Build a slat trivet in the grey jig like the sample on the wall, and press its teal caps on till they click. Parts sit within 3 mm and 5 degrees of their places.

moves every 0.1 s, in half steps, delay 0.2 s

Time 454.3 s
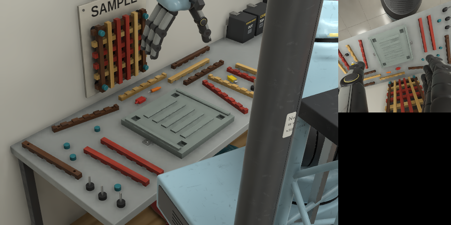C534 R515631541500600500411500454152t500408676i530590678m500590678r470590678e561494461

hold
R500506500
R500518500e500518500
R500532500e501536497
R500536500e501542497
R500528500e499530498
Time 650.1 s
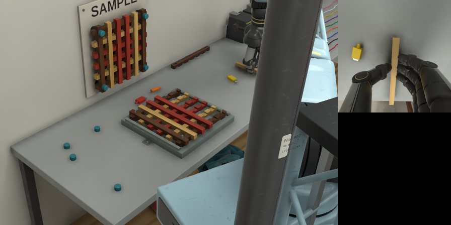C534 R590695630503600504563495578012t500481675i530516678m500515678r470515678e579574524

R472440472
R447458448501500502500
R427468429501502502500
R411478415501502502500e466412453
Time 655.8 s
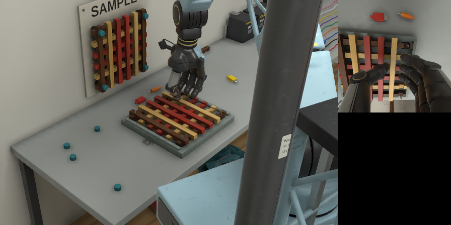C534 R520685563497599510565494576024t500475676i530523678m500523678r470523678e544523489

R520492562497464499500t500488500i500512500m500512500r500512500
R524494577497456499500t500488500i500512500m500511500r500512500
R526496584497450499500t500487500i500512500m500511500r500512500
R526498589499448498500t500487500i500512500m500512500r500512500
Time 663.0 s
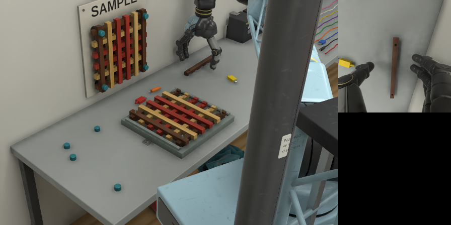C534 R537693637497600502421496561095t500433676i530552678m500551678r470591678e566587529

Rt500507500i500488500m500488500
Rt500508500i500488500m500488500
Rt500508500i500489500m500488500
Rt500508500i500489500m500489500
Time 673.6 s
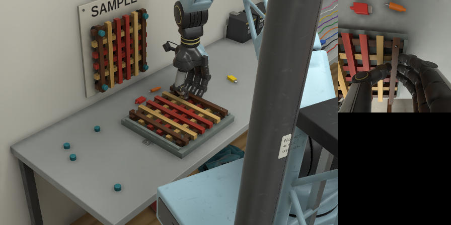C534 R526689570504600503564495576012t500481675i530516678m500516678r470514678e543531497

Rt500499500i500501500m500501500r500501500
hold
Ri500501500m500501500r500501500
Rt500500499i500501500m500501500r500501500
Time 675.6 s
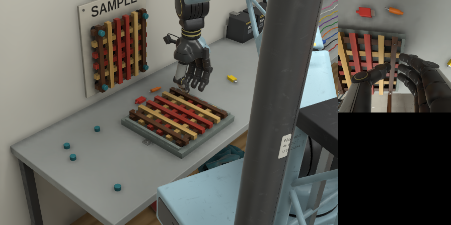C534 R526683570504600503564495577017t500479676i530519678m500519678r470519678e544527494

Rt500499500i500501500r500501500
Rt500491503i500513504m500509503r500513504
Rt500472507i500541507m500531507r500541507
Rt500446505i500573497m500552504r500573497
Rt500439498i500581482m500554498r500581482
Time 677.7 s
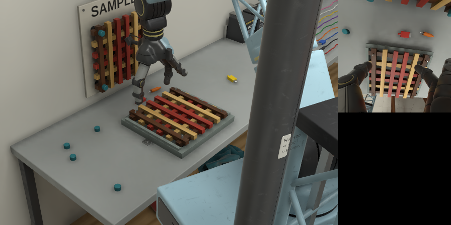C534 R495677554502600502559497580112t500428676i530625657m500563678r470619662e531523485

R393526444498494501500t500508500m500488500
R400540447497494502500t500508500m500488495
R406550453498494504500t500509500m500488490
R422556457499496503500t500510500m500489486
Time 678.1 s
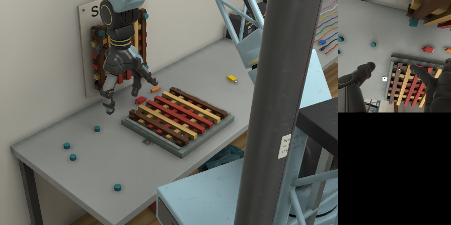C534 R472681542502600500556499583090t500437676i530625657m500550678r470619662e520525481

R437550467501496502500t500510500m500490487
R460538479t500509499m500491492
R477526488t500510493m500490496
R490512494t500511488m500494499
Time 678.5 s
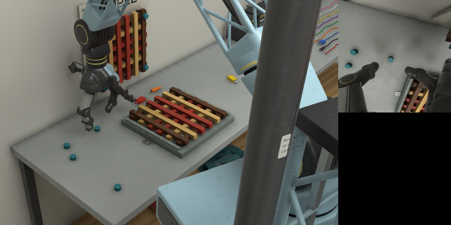C534 R458691535501600500554500584067t500446676i530625657m500535664r470619662e507533481

Rt500511485m500495500
Rt500510488m500497500
Rt500509493
Rt500508497
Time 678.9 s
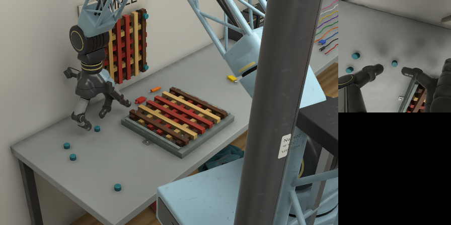C534 R454694533501600500553500585044t500460665i530625657m500527660r470619662e504535482

Rt500506500
Rt500498503m500499500
Rt500503501r500505496
hold
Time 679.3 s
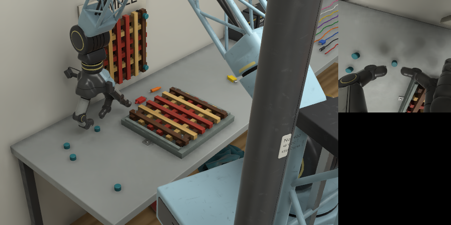C534 R454694533501600500553500585031t500470658i530625657m500525660r470619662e505535482

Rt500504499
Rr500504496
hold
hold
R500506500m500501500r500504496
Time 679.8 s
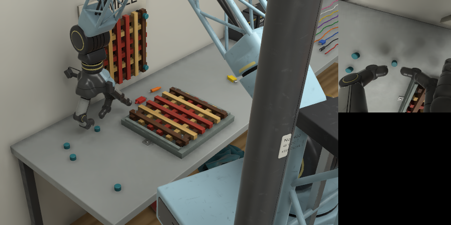C534 R454694534501600500553500585028t500473658i530625657m500524660r470623659e505535482

R500514500
R500524500498498501500
R501530502
R501528502
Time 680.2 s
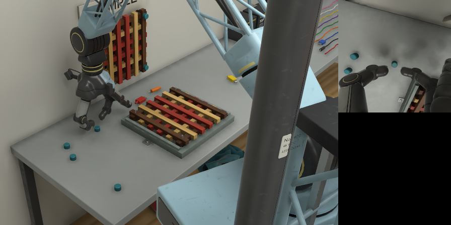C534 R454696533501600500553500585029t500473658i530625657m500525660r470622660e504536482

R500520500
hold
R502502499
Re504500502
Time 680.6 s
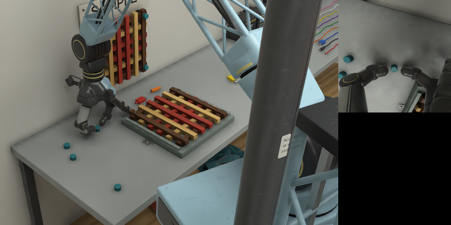C534 R455702534500600499552501585029t500473658i530625657m500525660r470622660e503540485

hold
hold
Rt500502500m500498500r500503497
Rt500505500m500495500
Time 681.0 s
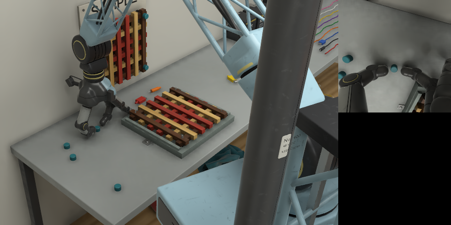C534 R455702534500600499552501585029t500473658i530625657m500525660r470622660e503540485

hold
Rt500504500m500495500
Rt500503500m500495500
Rt500503500m500495500
Rt500504499m500495500
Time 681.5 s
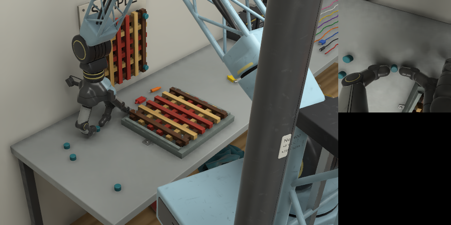C534 R455702534500600499552501585020t500477658i530625657m500520660r470621660e503540485

Rt500504499m500495500
Rt500500499m500499499
Rt500501499i500498501m500497498r500502498
R500500500t500502498i500494505m500495497r500497502
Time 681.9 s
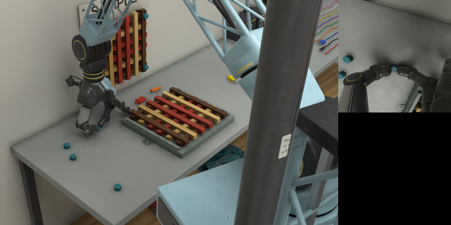C534 R455701534500600499552501585012t500480658i530625657m500515661r470621660e503540485

Ri500493506r500495504
Rt500503499i500492506r500495504
Ri500492506r500497502
Ri500492506m500496499
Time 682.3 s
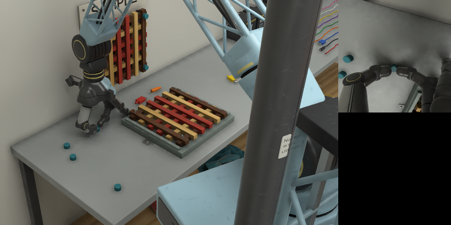C534 R455701534500600499552501585010t500480657i530619662m500514659r470614666e503540485

R500500500i500492505r500499501
R500490500t500503499i500492505
R499478498
R499454498i500493504m500495498r500501499
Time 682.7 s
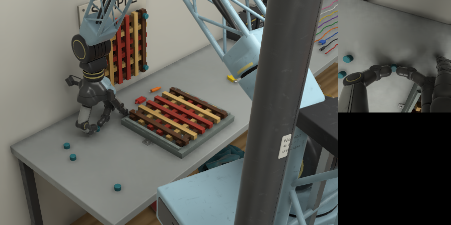C534 R455701534500600500552500585010t500481658i530609669m500513660r470611669e503539485

R503438501500500500500
R512438505500494500500
R528452509500488500500
R549470520500478500500
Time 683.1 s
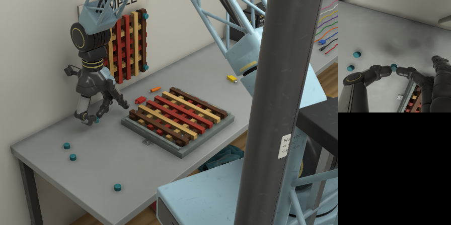C534 R455691534500600500552500585009t500481658i530602673m500513660r470608670e506534482

R569482527500468500500
R584494532499460498500e568488534
R589502534499458498500e572494537
R579506533498464501500e562498531
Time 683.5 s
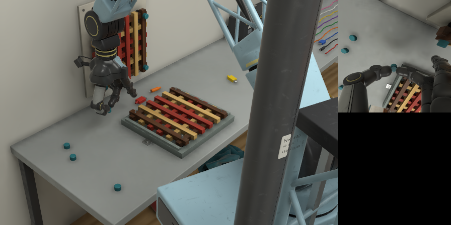C534 R466685538500600500535500594009t500481658i530601673m500513660r470607671e515528482

R562508524498470501500e546500524
R542508517500480500500e531502517
R527508510499488498500e518502511
Re507502505
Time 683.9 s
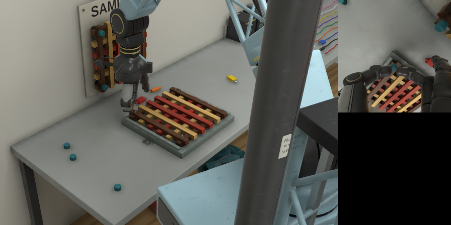C534 R481686544500600499510501599009t500481658i530601673m500513660r470607671e528527488

R503500501
R500500500502500499500
hold
hold
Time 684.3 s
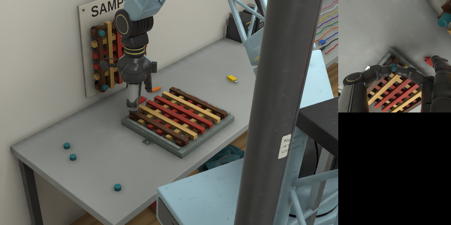C534 R484687544501600499507501600009t500481658i530601673m500513660r470607671e530528490

hold
R502504499
R503506498499498498500
R502510499
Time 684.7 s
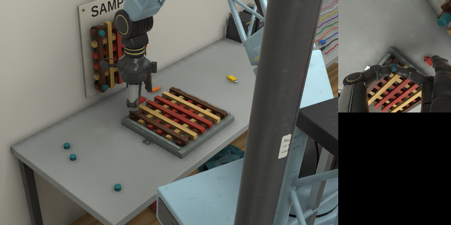C534 R484687544501600500507500600009t500481658i530601673m500513660r470607671e530528490

R500510500
R500510500
R500510500
R500510500
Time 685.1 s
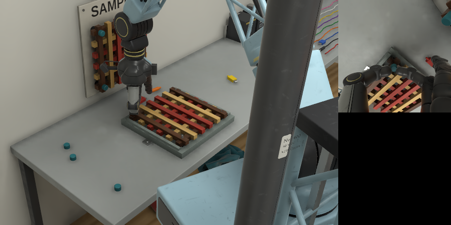C534 R484689544502600499506501600009t500481658i530601673m500513660r470607671e529529490

R500508500
R500500500
hold
hold
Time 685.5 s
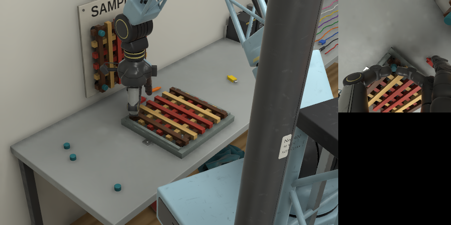C534 R484690544502600499506501600009t500481658i530601673m500513660r470607671e529530491

hold
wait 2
R502502499
R502506499
R501508502
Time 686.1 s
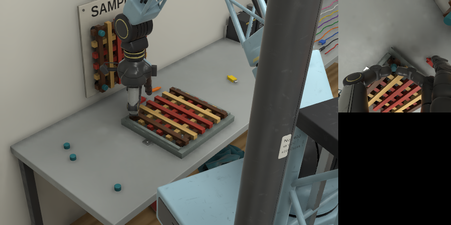C534 R484690544502600499506501600009t500481658i530601673m500513660r470607671e529530491

R500510500
R500512500
R502514499
hold
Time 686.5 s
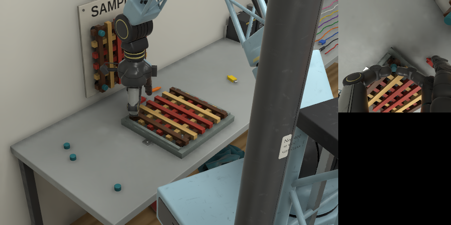C534 R484691544502600499506501600010t500481657i530601673m500513659r470607671e529530491

hold
hold
R500502500t500502500m500497499r500502499
R500496500t500500499m500499500r500501500
R500496500t500499500m500501500
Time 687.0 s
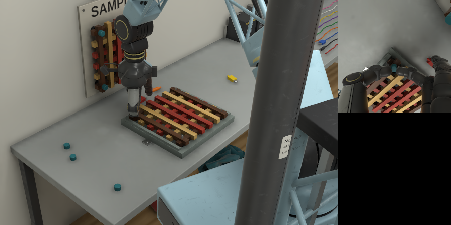C534 R484691544502600499506501600010t500481657i530601673m500514659r470607671e529530491

hold
Rt500498500m500502500
Rt500498500m500502500
Rt500494501i500502499m500506500r500502499
Rt500495500i500512493m500507500r500509494
Rt500497500i500516490r500507495
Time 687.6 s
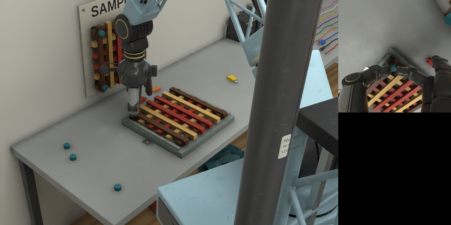C534 R484690544502600499506501600013t500479657i530601673m500515659r470607671e529530491

Ri500516489r500508494
R500498500i500512491m500502501r500508493
R500488500t500498501i500508494m500503501r500509493
R500474500i500504496r500508493
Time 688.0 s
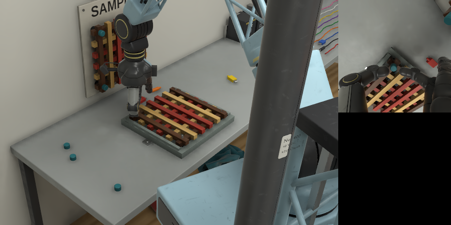C534 R484690544502600499506501600023t500475657i530616664m500522659r470614666e529530491

R500462493
R500458479i500502498r500503497
R496468454500502500500
R492482426
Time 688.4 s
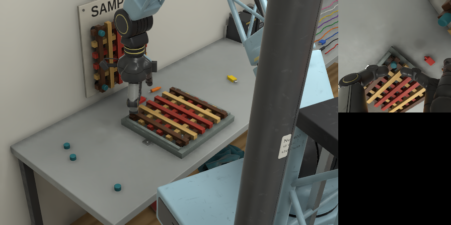C534 R484686544502600499506501600027t500474658i530623658m500524660r470623658e530527488

R490492399500502500500
R488494380500504500500
R489498370498504501500
R489502370498504501500
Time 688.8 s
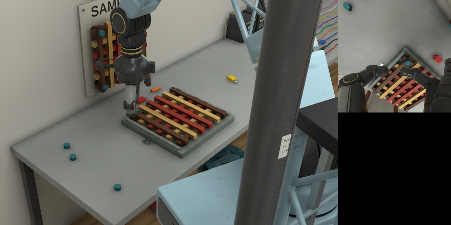C534 R482681530501600500507500600028t500473658i530624657m500524660r470625657e529519479

R490510372498504501500
R488516371500504500500e472482447
R488526371500504500500
R489536377498504501500
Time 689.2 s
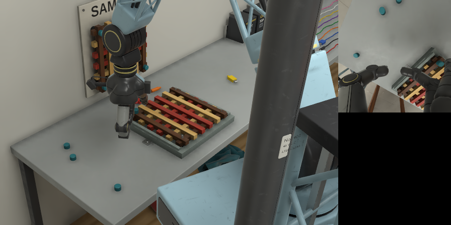C534 R480681503500600500511500599028t500473658i530624657m500524660r470625657e524512466

R491544397
R492544419500502500500
R496536445500502500500
R496524465
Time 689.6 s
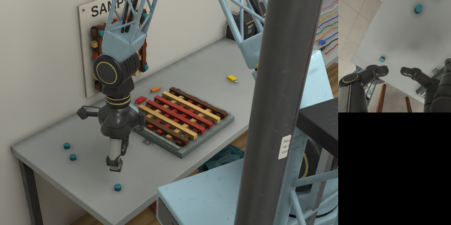C534 R477688478500600500513500599028t500473658i530624657m500524660r470625657e514512456

R501512486
hold
hold
hold
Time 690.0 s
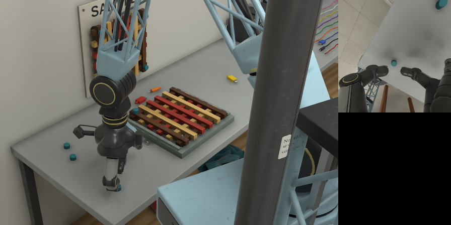C534 R476694469500600500514500599028t500473658i530624657m500524660r470625657e507515453

R498506501
R497514499
R499526498
R499532498498500501500
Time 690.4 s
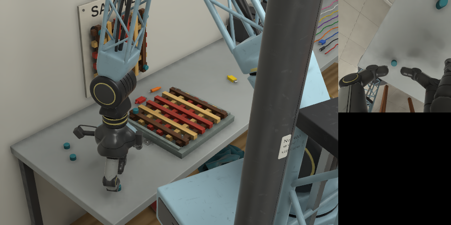C534 R476694469500600500514500599028t500473658i530624657m500524660r470625657e507515454

R500528500
R501518502
R502510499
hold
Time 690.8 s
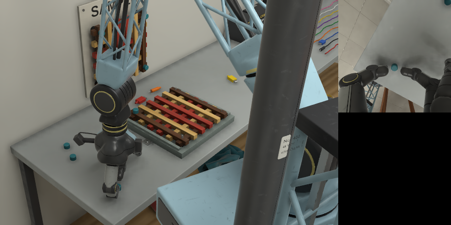C534 R476700469500600499514501599028t500473658i530624657m500524660r470625657e502519457

hold
hold
Rt500504500m500496500
Rt500506500m500495500
Rm500495500
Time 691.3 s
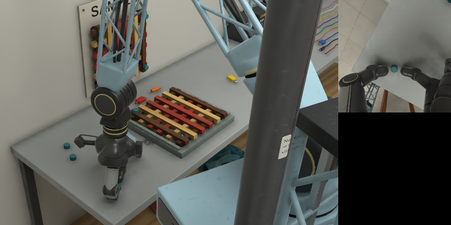C534 R476702469500600500514501599028t500473658i530624657m500524660r470625657e501520457

Rt500504500m500495500
Rt500503500m500495500
Rt500503500m500495500
Rt500504500m500495500
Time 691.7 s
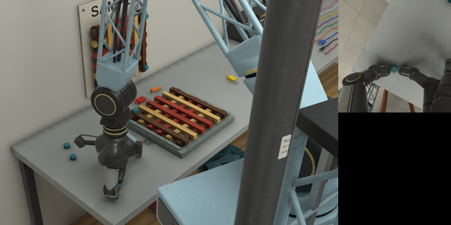C534 R476702469500600500514501599017t500478658i530624657m500519660r470625657e501520457

Rt500499499m500499499
R500500500t500501498i500497503m500496498r500497503
Rt500502498i500493506m500495497r500493506
Ri500493506m500495498r500493506
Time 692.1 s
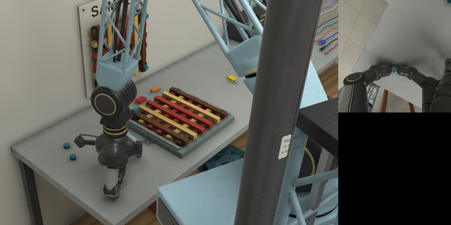C534 R476701469500600500514501599012t500480658i530624657m500515660r470625657e501520457

Rt500503499i500492506r500492506
Ri500492506r500492506
Ri500492506r500492506
Ri500492505r500492505
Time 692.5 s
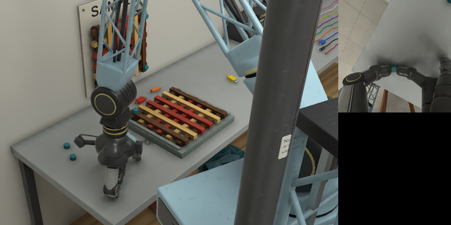C534 R476701469500600500514501599010t500480658i530616664m500514660r470616664e501520457

R500494500i500492505r500492505
R500484500t500503499m500495498r500492505
R502464499i500493504r500492505
R502442499
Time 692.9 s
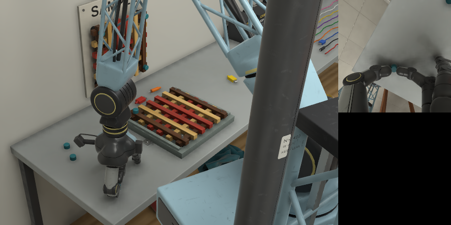C534 R476700469500600500514500599010t500481658i530607670m500514660r470607670e502519456

R505432504500504500500
R512442514499512498500i500497501
R526458529499522498500
R541472543500534500500
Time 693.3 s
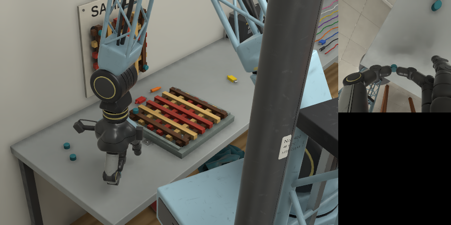C534 R477689470499600500517500599010t500481658i530602673m500514660r470601673e511512452

R555482556500546500500
R566488566500554500500
R573494573499560498500e539496531
R576498576499562498500e536500534
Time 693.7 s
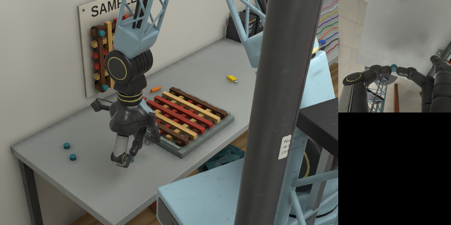C534 R486683479500600500543500590010t500481658i530600674m500514660r470601674e520507452

R577502578500562500500
R575506577500562500500
R573508573502560499500
R568512569502556499500
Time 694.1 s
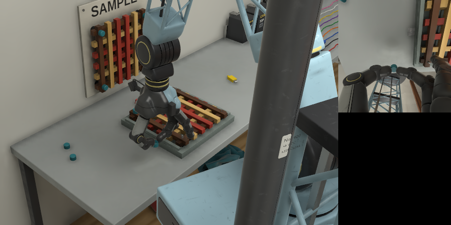C534 R502683495499600499578501562010t500481658i530600674m500514660r470601674e528507458

R560514560502550499500
R550514550500540500500
R534512536502528499500
R522508522502518499500
